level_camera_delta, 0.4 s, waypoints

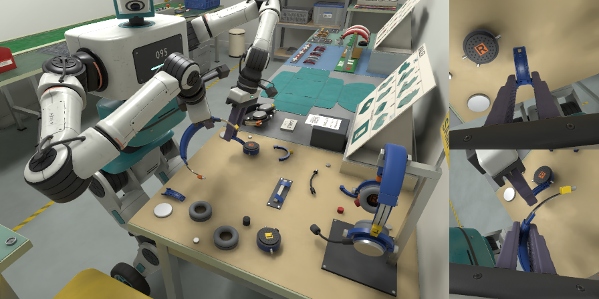R -52 413 755, 16 79 60, 26 55 -79, 15. L 13 513 838, -30 95 -8, -50 -22 -83, 27. Base. Camera 592, -1 56 83, 100 1 0

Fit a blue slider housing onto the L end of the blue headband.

R500500500500500500485 L548447409459489537473 B500500500
